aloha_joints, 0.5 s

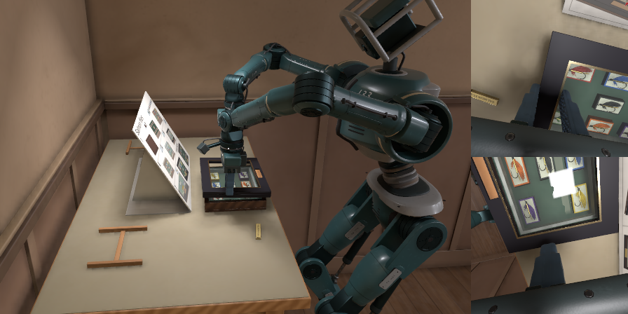R joints 108 43 -110 104 -79 80 -32, 455 -186 119, 0 1 -100, 100 -1 0, 0. L joints 113 11 -127 86 -65 62 61, 497 54 74, 4 3 -100, -1 -100 -3, 29. Torso joints 351. Base. Camera 619 1137 648, -12 -91 -40, -99 12 2
[1.966, 0.193, -2.217, 1.493, -1.139, 1.090, 1.063, 0.26, 1.886, 0.751, -1.914, 1.812, -1.372, 1.395, -0.554, 0.00, 0.351, 0.000, 0.000, 0.000]

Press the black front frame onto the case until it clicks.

[1.944, 0.203, -2.222, 1.485, -1.149, 1.069, 1.054, 0.01, 1.835, 0.747, -1.934, 1.814, -1.420, 1.347, -0.544, 0.00, 0.351, 0.000, 0.000, 0.000]
